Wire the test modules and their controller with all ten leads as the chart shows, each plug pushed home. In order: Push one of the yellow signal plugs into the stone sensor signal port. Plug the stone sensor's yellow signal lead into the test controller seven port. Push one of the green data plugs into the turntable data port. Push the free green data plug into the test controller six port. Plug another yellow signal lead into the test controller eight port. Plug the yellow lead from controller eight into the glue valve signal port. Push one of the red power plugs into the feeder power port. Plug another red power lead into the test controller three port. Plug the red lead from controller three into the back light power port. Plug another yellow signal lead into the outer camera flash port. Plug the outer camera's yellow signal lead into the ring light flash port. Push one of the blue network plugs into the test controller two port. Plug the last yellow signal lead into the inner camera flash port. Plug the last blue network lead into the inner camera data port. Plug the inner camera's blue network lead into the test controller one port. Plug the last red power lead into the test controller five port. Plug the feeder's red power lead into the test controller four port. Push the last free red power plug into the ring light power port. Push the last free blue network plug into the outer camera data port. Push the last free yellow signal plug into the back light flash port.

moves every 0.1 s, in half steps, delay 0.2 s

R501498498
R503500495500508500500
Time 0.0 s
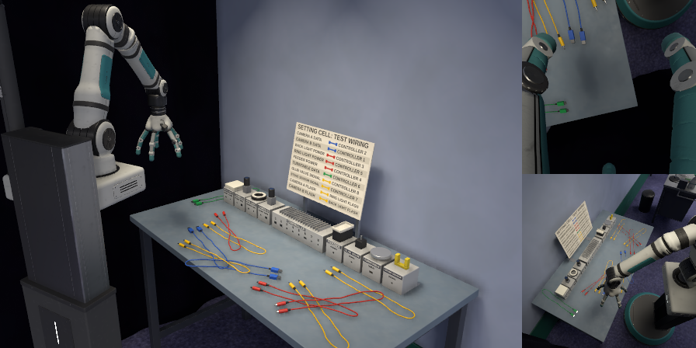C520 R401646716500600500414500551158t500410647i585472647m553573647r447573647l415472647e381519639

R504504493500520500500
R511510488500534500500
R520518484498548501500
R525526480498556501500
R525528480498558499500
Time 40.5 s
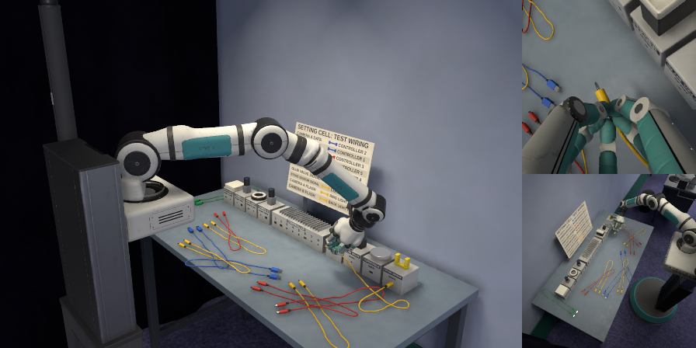C520 R563703622463579549548562438006t500490646i510497647m508509646r492509646l489497647e505593577

B500505500
B500506500
B500507500
B500508499
B500509499
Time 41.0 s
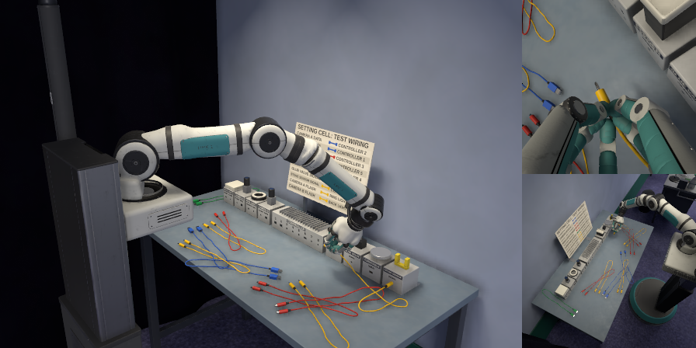C520 R562703624463579549548562438006t500490646i510497647m508509646r492509646l489497647e504593578

B500510500
B501511500
B501511500
B500511500
B500510500
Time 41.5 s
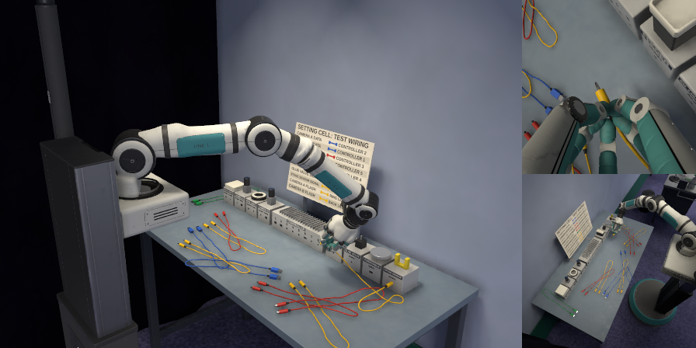C520 R559703627463579549548562438006t500490646i510497647m508509646r492509646l489497647e501593582

B500510499
B500509499
B500508500
B500507500
B500507500
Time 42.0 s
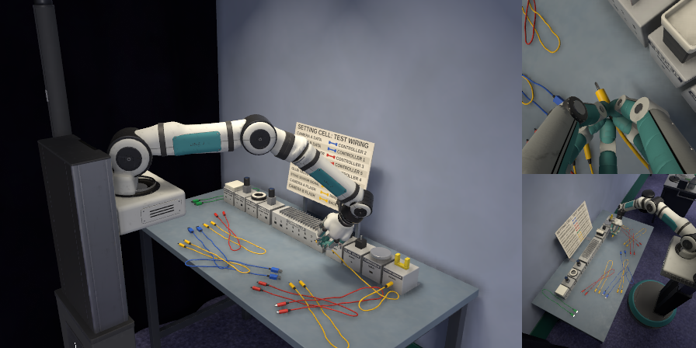C520 R556703631463579549548562438006t500490646i510497647m508509646r492509646l489497647e498593586

B500506500
B500504500
hold
B500502500
B500509500
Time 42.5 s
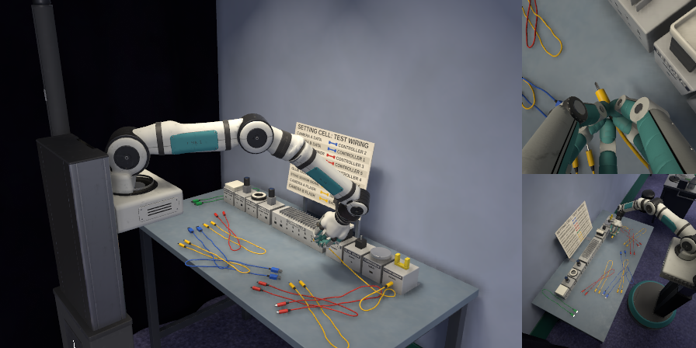C520 R554703634463579549548561438006t500490646i510497647m508509646r492509646l489497647e496593588

B501522499
B501536499
B501548499
B501556499
B501561498
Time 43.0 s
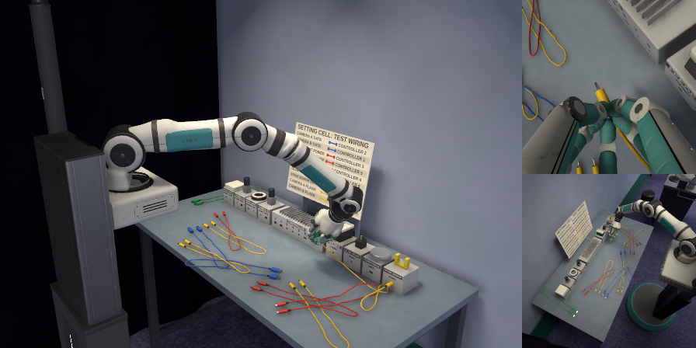C520 R547703642463579549548562438006t500490646i510497647m508509646r492509646l489497647e490593595

B501561498
B501557499
B501549499
B501538499
B500524499
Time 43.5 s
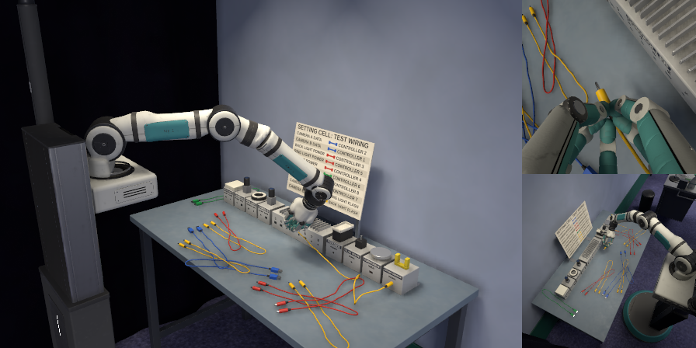C520 R528702666463579549548561437006t500490646i510497647m508509646r492509646l489497647e471593619

B500510500
hold
hold
hold
hold
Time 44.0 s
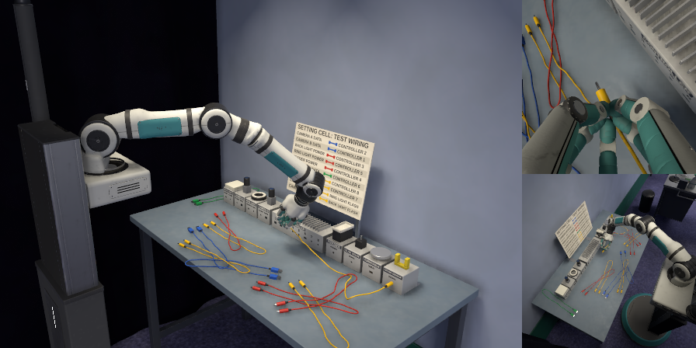C520 R523703672463579549548562437006t500490646i510497647m508509646r492509646l489497647e465593627

hold
hold
hold
R499500496500512500500
R500500494502526501500
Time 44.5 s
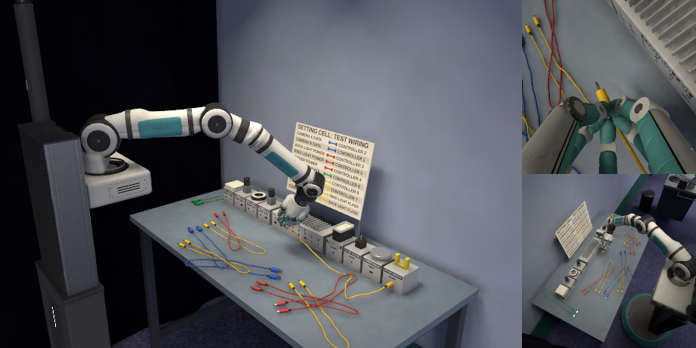C520 R523703672463579549548562437006t500490646i510497647m508509646r492509646l489497647e465593628

R500502487505542503500
R503506482505554503500
R506510479504560501500
R509512481506560500500
R507514481506560500500
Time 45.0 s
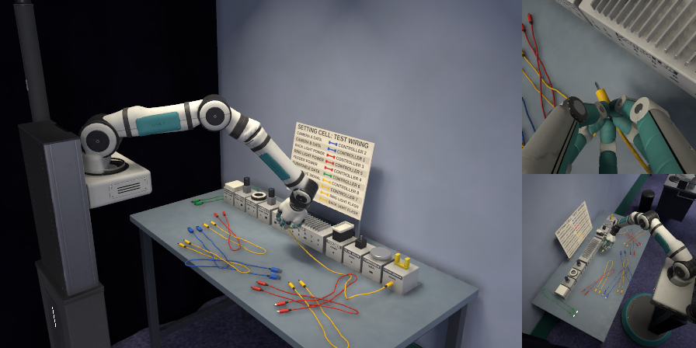C520 R525704670481577561523564427006t500490646i510497647m508509646r492509646l489497647e464586624

R509516483506560500500
R509518483506560498500
R510520484506560498500
R511522486505558496500
R512524490505556496500
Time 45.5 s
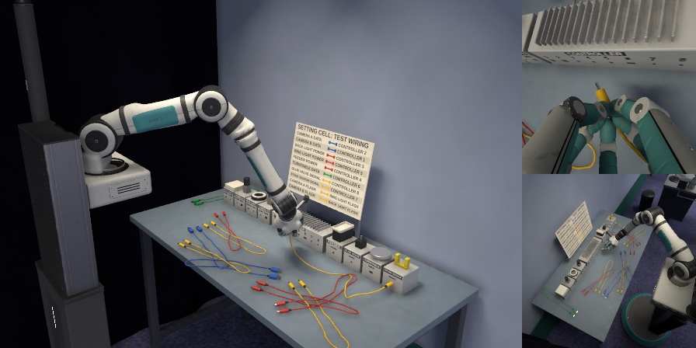C520 R529709665517573566482569430006t500490646i510497647m508509646r492509646l489497647e463578619

R513530494503554497500
R516534497503552497500
R517536501503546495500
R514536506503536495500
R511528507501524498500
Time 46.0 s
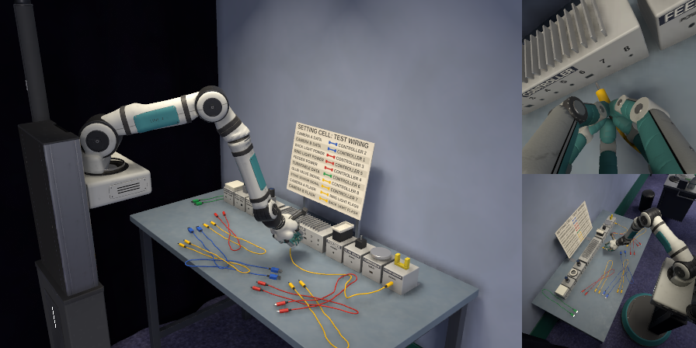C520 R534717663549570553452572449006t500490646i510497647m508509646r492509646l489497647e463579623

R506512505
R502500501
hold
hold
R498498501
hold
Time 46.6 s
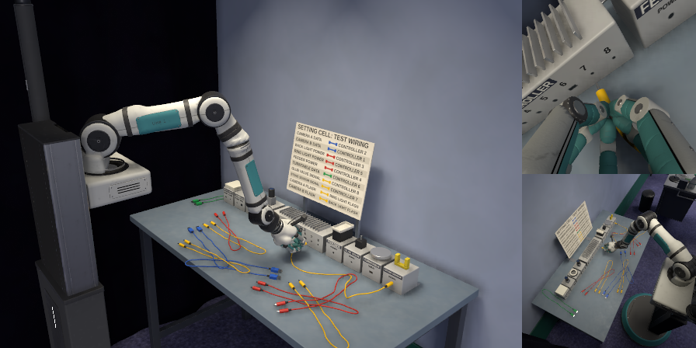C520 R536722663557569546446573457006t500490646i510497647m508509646r492509646l489497647e463584628

R498498501
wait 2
R506496505498502501500
R511494507495502504500
R511494509495500506500
R511496507495500506500
R511496507
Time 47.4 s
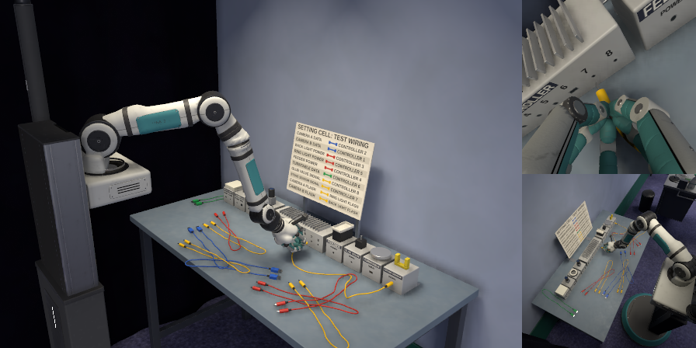C520 R538722664556570544445571456006t500490646i510497647m508509646r492509646l489497647e463584629

R509496508499500502500
R506498507
R506498507
hold
hold
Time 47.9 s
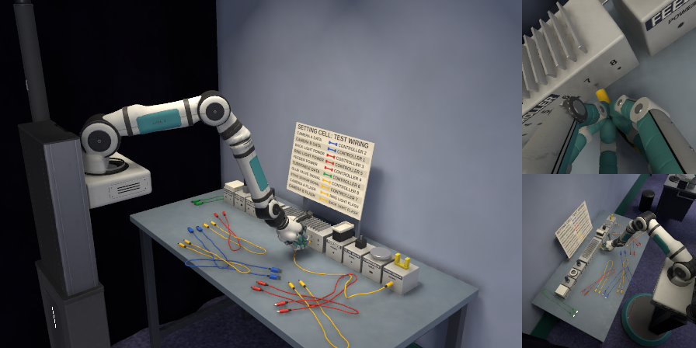C520 R540722666554573542443568455006t500490646i510497646m508509646r492509646l489497647e463584631

hold
R500498500509500489500
R498500501516500478500
R498500499521500473500
R499498498521500473500
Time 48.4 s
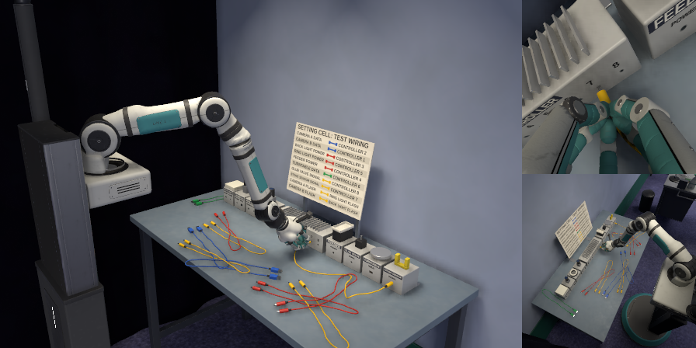C520 R541722667557569545446573457006t500491646i510497646m508509646r492509646l490497646e463585630

R501500498521500473500
R502500501520500475500
R503500503514500483500t500505498i491502495m495494496r506494496l509502495
R507496504t500506497i490503494m494493495r506493495l510503494
R511494507t500507496i489503493m493492494r507491494l511503493
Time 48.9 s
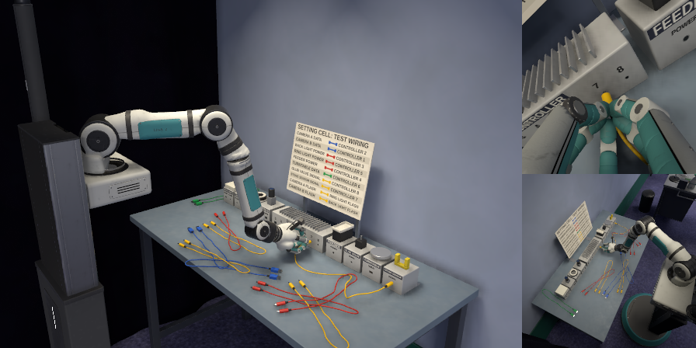C520 R541722667569546555464589471006t500491646i510497646m508509646r492509646l490497646e465595627

R512494511t500508495i488504492m492491493r508490493l513504492
R514494512t500508495i487504492m492490493r509490493l513504492
R517494514
R519494515m491490493
R517492514
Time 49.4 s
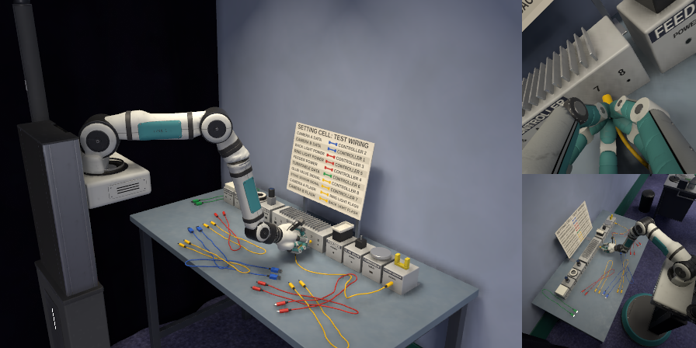C520 R542721668570545555464589472005t500492645i510498646m508509646r492509646l490498646e465597627

R514492511r509489492l513503492
hold
R507492504
R499494498
R496496495
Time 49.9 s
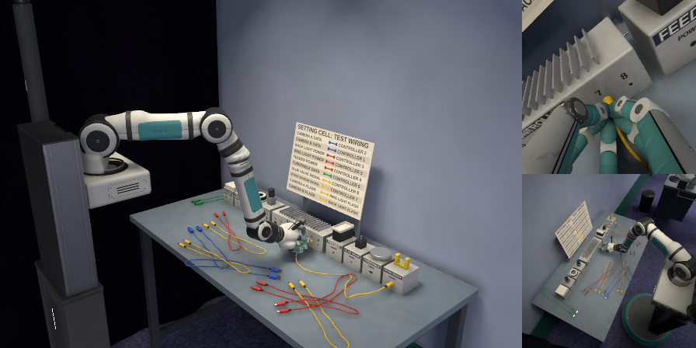C520 R543722669570546555464589472006t500492645i510498646m509509646r492510646l490498646e465597628

R494498493
hold
hold
R495496497
hold
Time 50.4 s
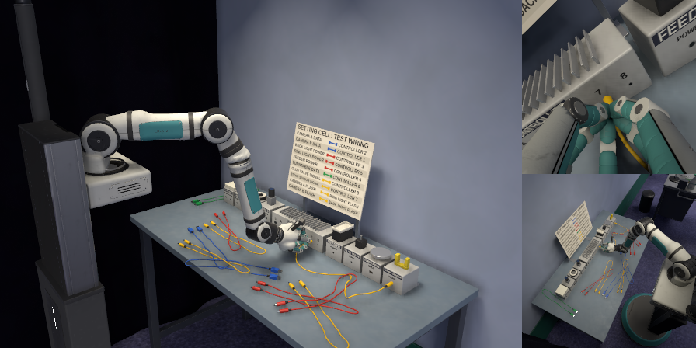C520 R542721668570544556466590472006t500492645i510498646m508509646r492509646l490498646e465597628

Rr509490492
R499498498t500502498i493502495m494494495r506494495l507501495
R502498501t500493500i504498499m500503498r500502498l496498499
Rt500487501i511496500m505509500r496508500l489496500
R501498502t500488501i511496501m505509501r495509501l489496501
Rr495509502
R501498502i504499501r498504501l496499501
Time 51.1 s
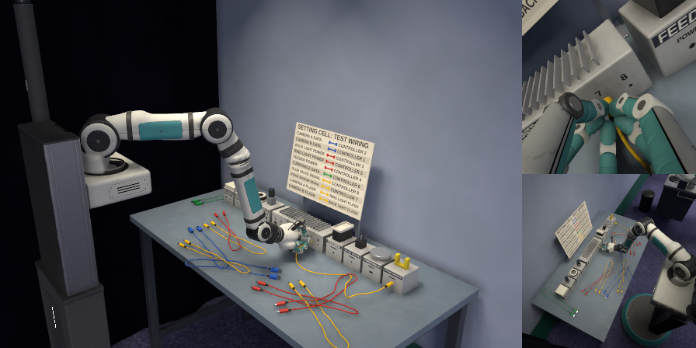C520 R543721668570544556465590472013t500485645i513496645m509512645r490512645l487496645e465598628

hold
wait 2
Rr500499500
R498492501
R498484499
R494474495
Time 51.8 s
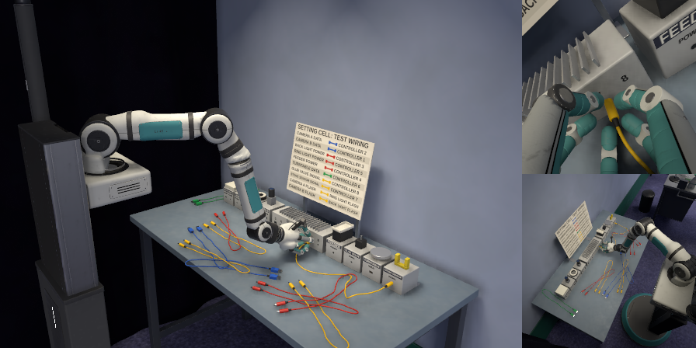C520 R543721669570544556465590472029t500478646i521493646m513518646r486519647l479493646e465598628

R489466491t500501500i499500500m499499500r502498500l501500500
R478454482t500502500i498500500l502500500
R470448476t500503499i495502498m497496498r504496497l505501498
R478464482t500500501i499500500m499499500r501498499l501500500
Rt500500501r499500500
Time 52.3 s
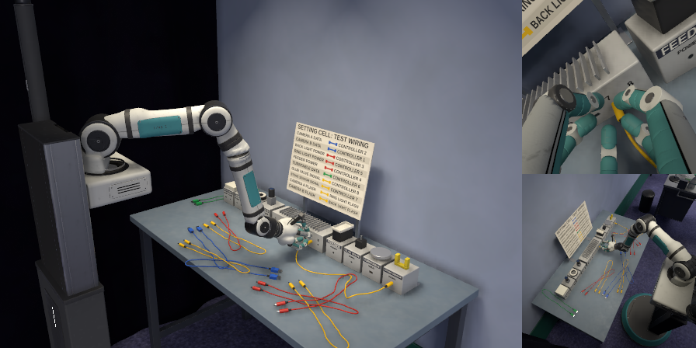C520 R541714667570544556465590472027t500479646i521493646m513518647r488517647l479493646e464590627

R498498501t500502499i497501499m498497499r502497499l503501499
Rt500501500i500500501m500500501r500501501l500500501
R495496497t500502499i499501499m499499499r501500499l501501499
R475490480t500505498i495502497m497495497r503496497l505502497
R459486466t500499500i500501500m500499500r499500500l500501500
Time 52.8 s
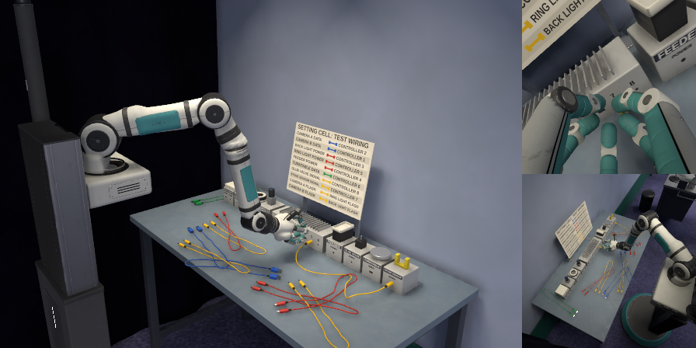C520 R538710665570544556465590472021t500481646i517494646m511515646r490514645l482494646e464585625

R467488474t500502499i496501499m498497499r502497499l504501499
R486494489t500505498i493502497m495494497r504494497l507502497
Rt500508496i489503494m493491494r506491495l511503494
Rt500497502i504499503m503504503r497504503l496499503
Ri507498504m505506504r496506504l493498504 B500501500
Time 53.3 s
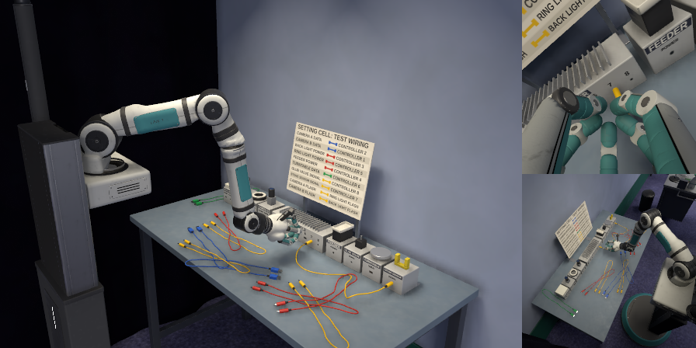C520 R532708660570544556465590472013t500484645i513496644m508511644r492511644l487496644e463581622

B502508500
B506520500
B511534500
B514546500
B516554500
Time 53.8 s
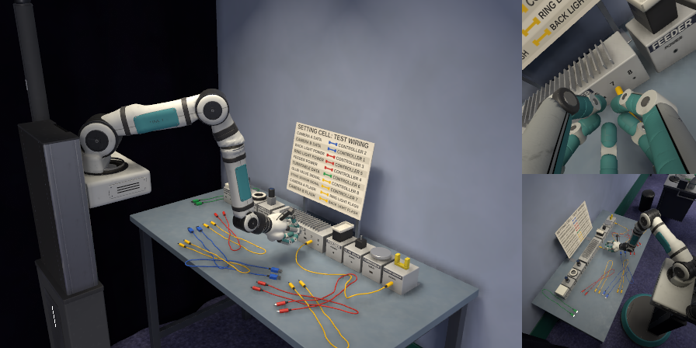C520 R531708662570544556465590473020t500481646i517494646m511514647r489514646l483494646e462581626

R498498501 B517558500
B517556500
B515551499
B513542499
B509530500
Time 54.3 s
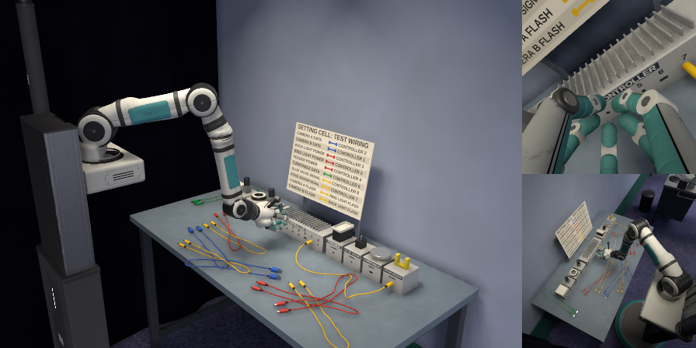C520 R520708691570544556465590472021t500481647i517494646m511515647r489515646l483494646e451581653

B505516501
hold
hold
hold
hold
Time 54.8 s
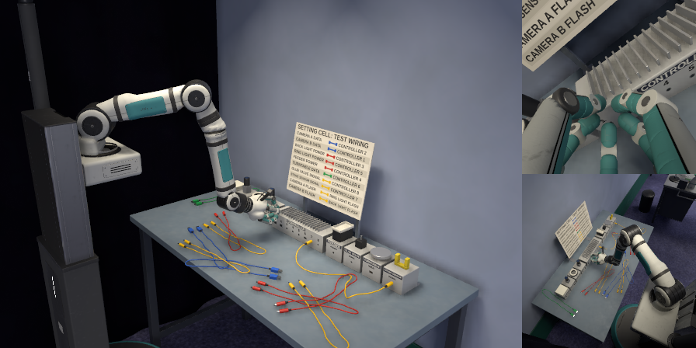C520 R515708704570544556465590472021t500481647i517494646m511515647r489515646l483494646e446581666

hold
hold
hold
hold
R489482497499488502500
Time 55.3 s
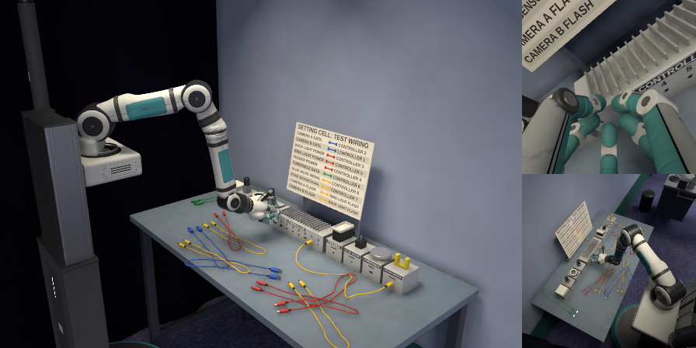C520 R515708704570544556465590472021t500481647i517494646m511515647r489515646l483494646e446581666

R477464499497474503500
R462456507493458506500
R450458521490446507500
R445464533488442508500
R442472543490440507500
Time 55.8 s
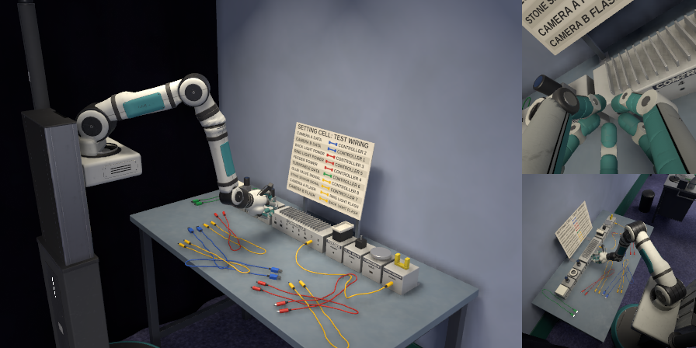C520 R509702705555549568470587462021t500481647i517494646m511515647r489515646l483494646e444575662

R442480549487440506500
R443484553487440504500
R442486557487438504500
R441490560488438502500
R441492561487440500500
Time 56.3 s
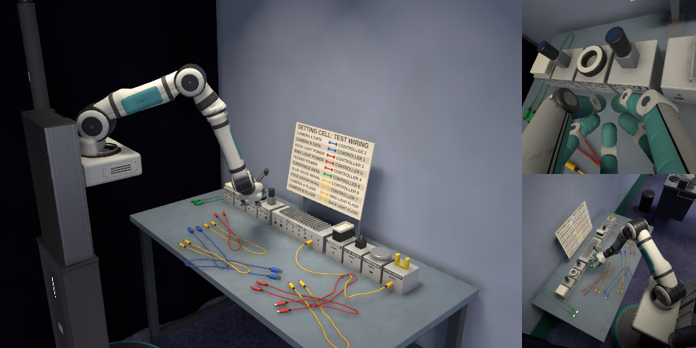C520 R493696718512559580492581441021t500481647i517494646m511515647r489515646l483494646e441567663

R442496563487440498500
R440496566487440498500
R440500566486440496500
R440502566488442493500
R441504568489442493500
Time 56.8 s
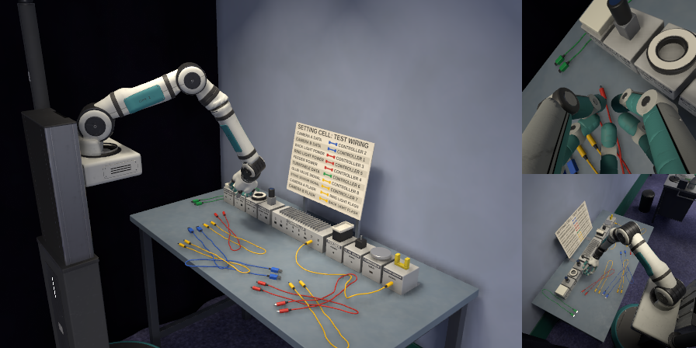C520 R476696735471569567528573437021t500481647i517494646m511515647r489515646l483494646e439568676

R441504568491442492500
R443506567491440490500
R443508567493440490500
R443512567493442490500
R443514567494442487500
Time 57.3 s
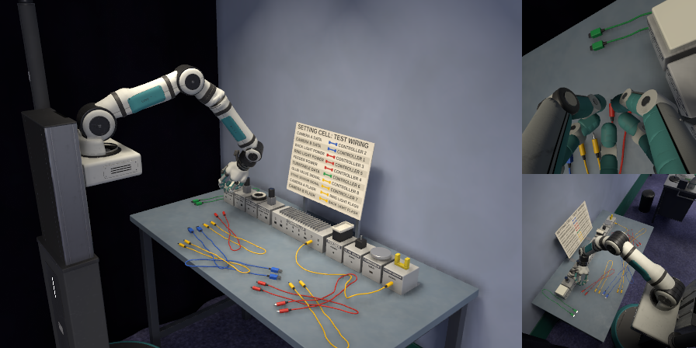C520 R461698752448577536564563456021t500481647i517494646m511515647r489515646l483494646e434572695

R442514565496442487500
R444516565498442488500
R446520564500442487500
R449524561500442487500
R451526559502442487500
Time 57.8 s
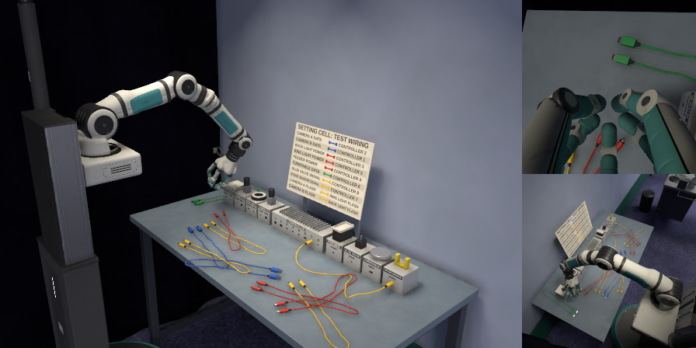C520 R446702769447584503584554495021t500481647i517494646m511515647r489515646l483494646e424580714

R455532553504442486500
R462538547504444486500
R474538533505456490500
R486530517505470494500
R495516504503484497500
